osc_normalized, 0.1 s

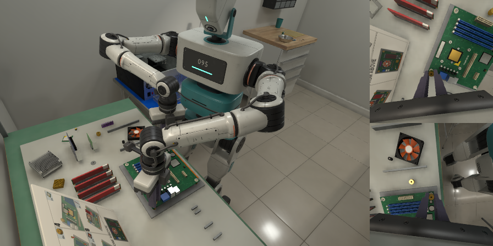R 351 -2 71, 0 0 -100, -87 50 0, 17. L 577 153 70, 0 0 -100, -96 -26 0, 16. Base. Camera 844 436 703, -63 -45 -63, -62 78 7

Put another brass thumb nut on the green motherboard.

[0.000, 0.000, -0.015, 0.000, 0.000, 0.000, 1.00, 0.000, 0.001, -0.014, 0.000, 0.000, 0.000, 1.00, 0.000, 0.000, 0.000]
